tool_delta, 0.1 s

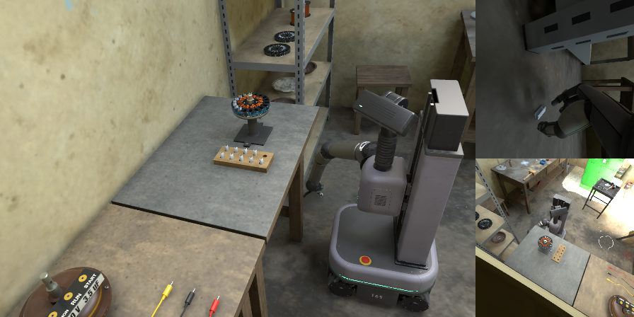R 339 1558 1611, 47 88 2, 1 -3 100, 23, tips 12 14 105, 13 64 105, 5 37 62, -8 34 56. Base. Camera 1586, -7 61 79, 99 11 0

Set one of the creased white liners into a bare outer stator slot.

R498502504510500515499t500500500i500500500m500500500r500500500 B500500500
